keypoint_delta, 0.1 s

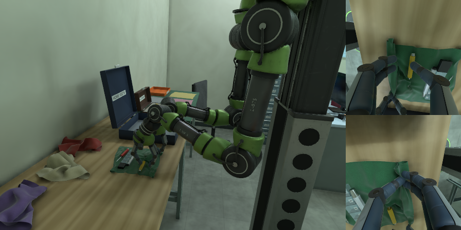R -46 508 978, 14 99 -4, 98 -14 -17, 0, tips 0 -5 146, 12 4 148, -12 4 147. L -96 487 822, 6 100 3, -99 5 15, 28, tips 0 23 146, 12 -22 147, -12 -22 147. Base. Camera 1356, 1 31 95, 100 -5 0

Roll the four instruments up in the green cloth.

R500500500t500531479i500474485m500476486 L488507505494498503485502506t500500500i500500500m500500500 B500500500
